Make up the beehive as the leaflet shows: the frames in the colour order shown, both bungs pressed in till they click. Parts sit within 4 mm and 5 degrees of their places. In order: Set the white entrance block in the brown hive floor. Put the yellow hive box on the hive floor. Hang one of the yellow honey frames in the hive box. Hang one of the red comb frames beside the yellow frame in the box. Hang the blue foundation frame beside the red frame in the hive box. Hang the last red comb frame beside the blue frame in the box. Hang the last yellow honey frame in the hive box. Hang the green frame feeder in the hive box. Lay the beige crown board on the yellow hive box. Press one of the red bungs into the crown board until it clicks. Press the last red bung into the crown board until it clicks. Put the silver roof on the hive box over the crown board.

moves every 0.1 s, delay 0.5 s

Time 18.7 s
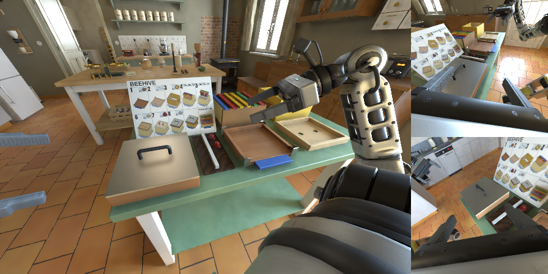C536 R528538334414550514519506598110e600570294 L433542290573536559552527419110e382554194 E463536

hold
R500498500 L500498500
R500492500e500492500 L500492500e500492500
R500484500e500484500 L500484500e500483500
R500477500e500478501 L500477500e500479501
R500475500e500476502 L500475500e500478501
R500475500e501475502 L500475500e500477501
R500478500e500478500 L500478500e500478500
R500479500e500479500 L500479500e500479500
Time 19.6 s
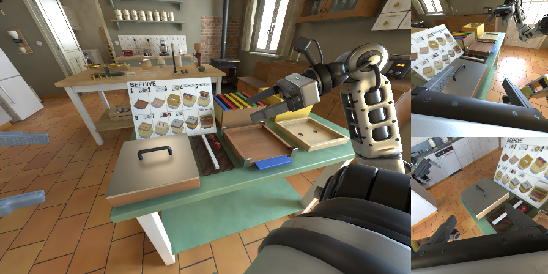C536 R528538334414550514519506598110e600570294 L433542290573536559552527419110e382554194 E463536

R500479500e500480500 L500479500e500479500
R500480500e500480500 L500480500e500480500
R500483500e500482498 L500483500e500481499
R500490500e499488495 L500489500e501484497
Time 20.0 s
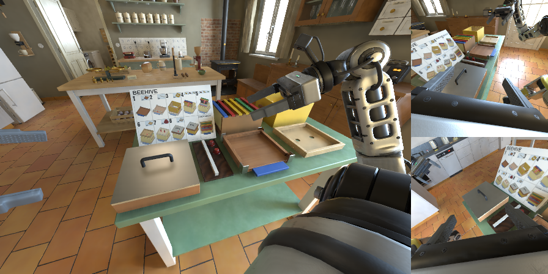C536 R528536334414550514519506598110e600570295 L433541290573536559552527419110e381554194 E463536

hold
hold
hold
R500498500
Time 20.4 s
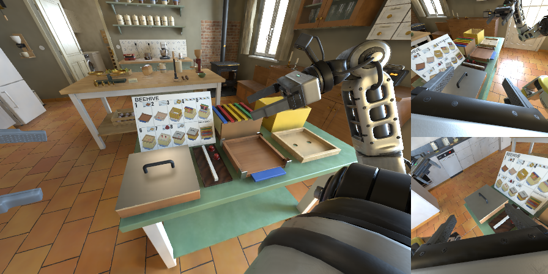C536 R528537334414550514519506598110e600570295 L433541290573536559552527419110e381554194 E463536

hold
B500500499
B500500496
B500500490
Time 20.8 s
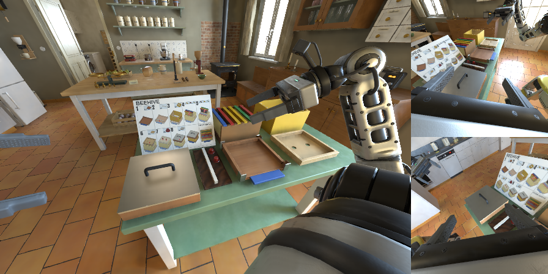C536 R528539334414550514519506598110e600571293 L433543290572536559552527419110e382554193 E463536

L500500500 B500500483
B500500477
R501500500 B500500472
B500500466
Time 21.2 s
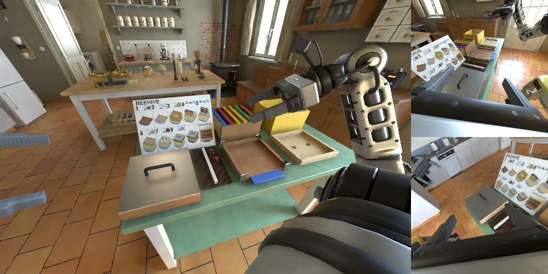C536 R528538334414550514519506598110e600570294 L433543290573536559552527419110e382554193 E463536

B500500460
L501500501 B500500455
B500500450
B500500446
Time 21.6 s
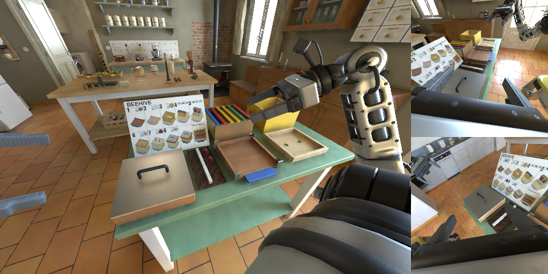C536 R528538334414550514519506598110e599570295 L433543290573536559552527419110e382554192 E463536

B500500441
B500500436
R501500500 B500500432
B500500429
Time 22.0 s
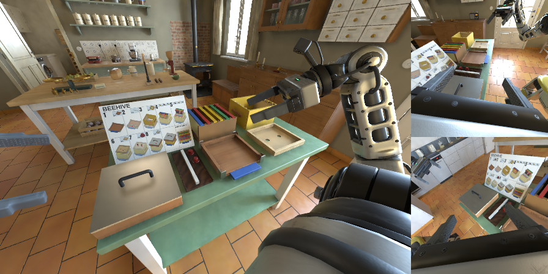C536 R528538334414550514519506598110e598570295 L433543290573536559552527419110e382554191 E463536

B500500426
B500500424
B500500421
B500500419
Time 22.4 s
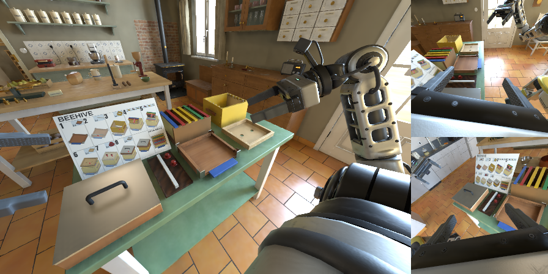C536 R528538334414550514519506598110e598570296 L433543290573536559552527419110e382554191 E463536

B500500417
B500500417
B500500416
B500500415
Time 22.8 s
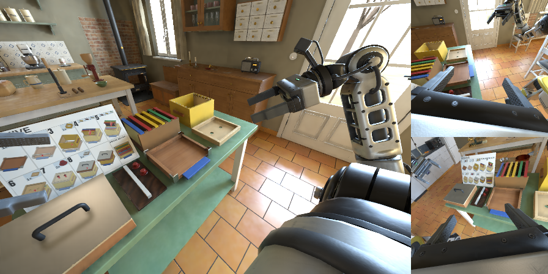C536 R529538334414550514519506598110e600570293 L433543290573536559552527419110e382554194 E463536

B500500415
B500500417
B500500418
B500500419
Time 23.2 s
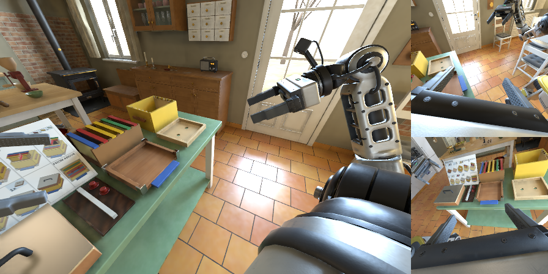C536 R529538334414550514519506598110e597570296 L433543290573536559552527419110e382554190 E463536

B500500421
B500500424
B500500426
B500500429
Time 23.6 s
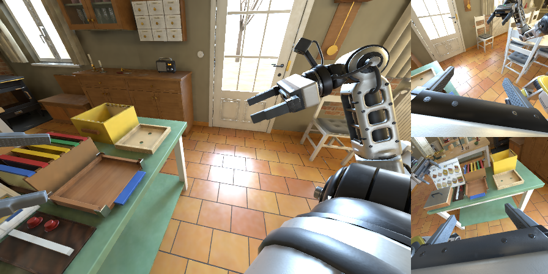C536 R529538334414550514519506598110e597570296 L433543290573536559552527419110e382554190 E463536

B500500433
B500500437
B500500442
B500500446
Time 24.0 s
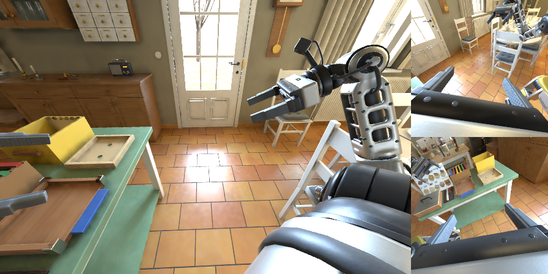C536 R529538334414550514519506598110e597570296 L433543290573536559552527419110e382554190 E463536

R499500500 B500500451
B500500456
B500500461
B500500466
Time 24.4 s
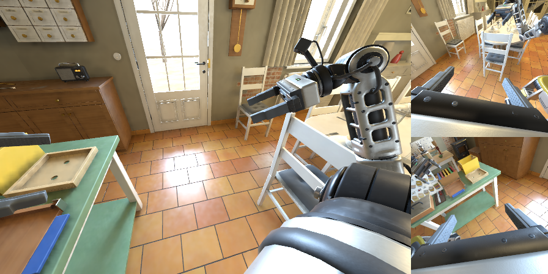C536 R529538334414550514519506598110e598570296 L433543290573536559552527419110e382554191 E463536

B500500472
B500500478
R499500500 L499500499 B500500484
B500500491
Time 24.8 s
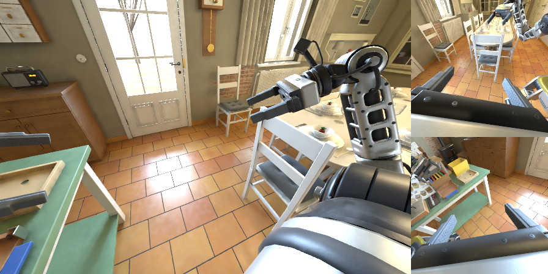C536 R528538334414550514519506598110e598570295 L433543290573536559552527419110e382554192 E463536

hold
B504500499
B511500500
B519500500
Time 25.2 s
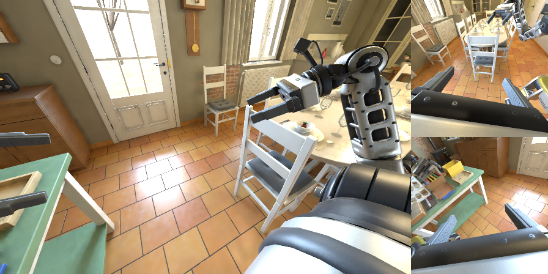C536 R528538334414550514519506598110e599570294 L433543290573536559552527419110e382554193 E463536

B527500500
B535500500
B541500500
B547500500
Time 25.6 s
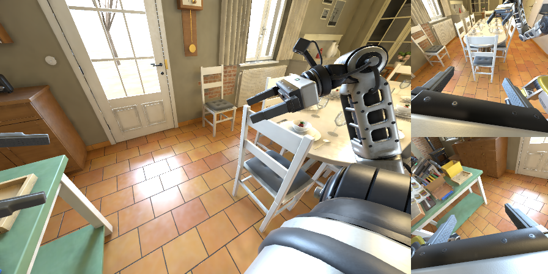C536 R528538334414550514519506598110e600570294 L433542290572536559552527419110e382554193 E463536

B553500500
B558500500
B562500500
B565500500
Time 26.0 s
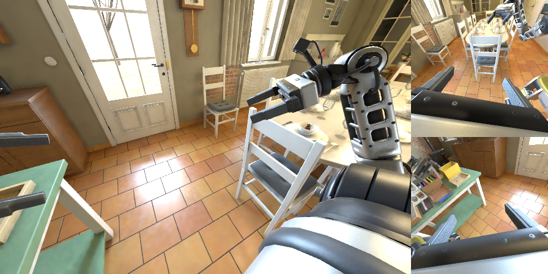C536 R528538334414550514519506598110e601570292 L433543290572536559552527419110e383554192 E463536

B568500500
B569500500
B570500500
B570500500
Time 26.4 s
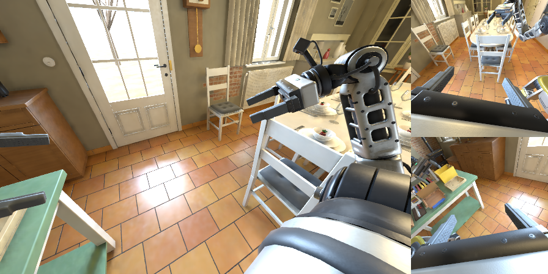C536 R528538334414550514519506598110e602570291 L433543290572536559552527419110e384554191 E463536

B570500500
B568500500
B565500501
B561500501
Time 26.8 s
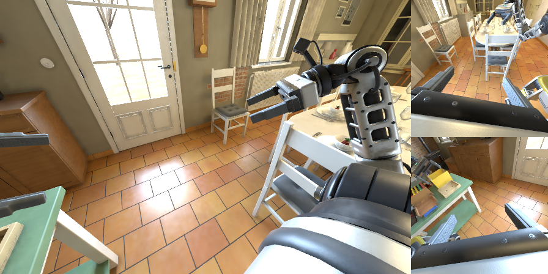C536 R528538334414550514519506598110e602570290 L433543290573536559552527419110e384554190 E463536

B557500500
B552500500
B546500500
B539500500
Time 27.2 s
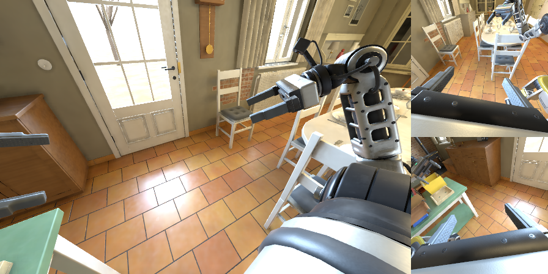C536 R528538334414550514519506598110e600570293 L433543290573536559552527419110e382554193 E463536

B532500500
B526500500
B518500500
B510500500
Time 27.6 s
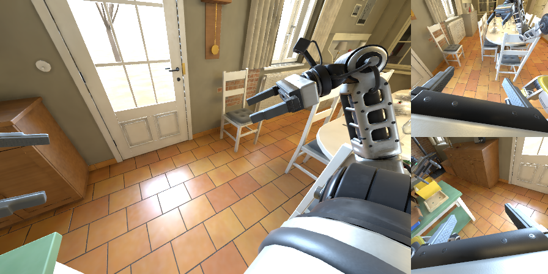C536 R528538334414550514519506598110e601570291 L433543290573536559552527419110e383554191 E463536

hold
B500500504
B500500511
B500500517
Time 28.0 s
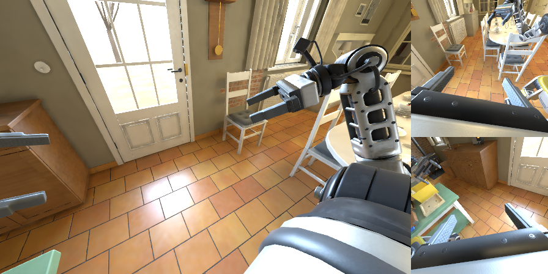C536 R528538334414550514519506598110e600570293 L433543290573536559552527419110e382554193 E463536

B500500523
R499500500 B501500528
B501500534
L499500500 B500500540
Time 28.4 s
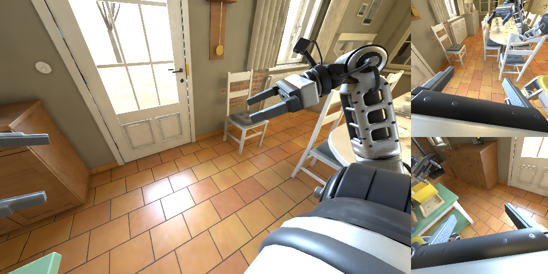C536 R528538334414550514519506598110e600570293 L433543290573536559552527419110e381554194 E463536

B500500545
B500500550
B500500555
B500500560
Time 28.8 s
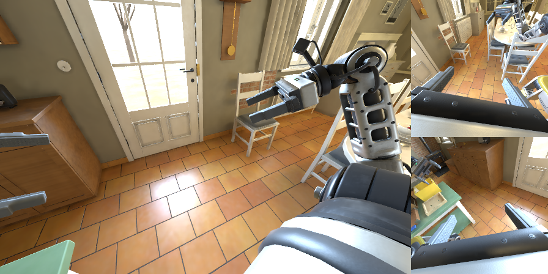C536 R528538334414550514519506598110e601570292 L433543290572536559552527419110e381554195 E463536

L500500499 B500500564
R499500500 B500500568
B500500571
B500500574
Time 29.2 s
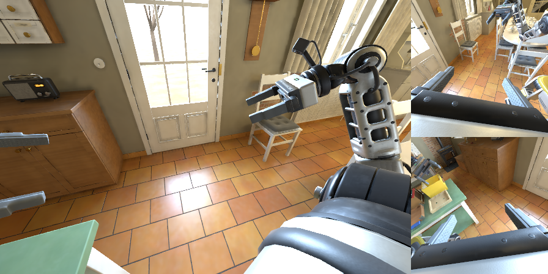C536 R528538334414550514519506598110e601570292 L433543290572536559552527419110e381554196 E463536

B500500577
L499500500 B500500579
B500500581
L500500500 B500500583
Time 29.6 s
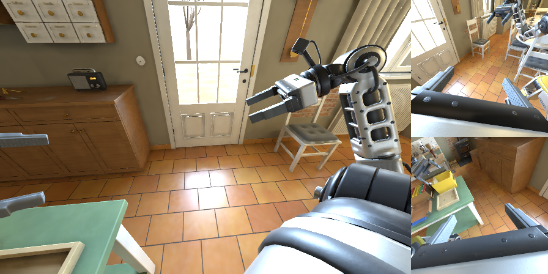C536 R528538334414550513519506598110e602570291 L433543290572536559552527419110e381554196 E463536

B500500584
B500500584
B500500585
B500500585
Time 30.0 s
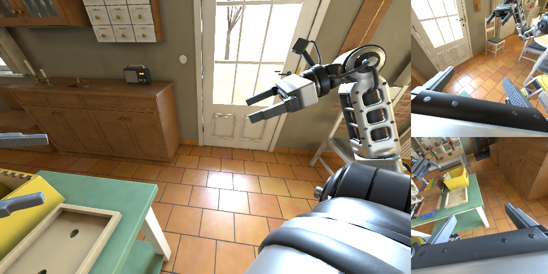C536 R528538334414550513519506598110e602570291 L433543290572536559552527419110e381554197 E463536

B500500584
B500500582
B500500580
B500500578
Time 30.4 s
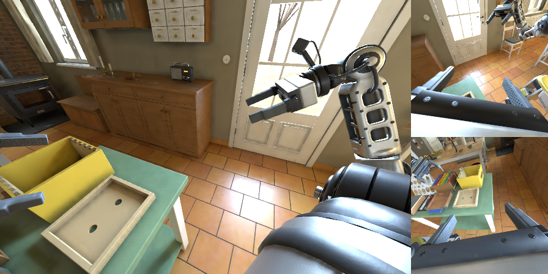C536 R528538334414550513519506598110e600570294 L433543290572536559552527419110e382554193 E463536

B500500576
B500500574
B500500570
B500500566
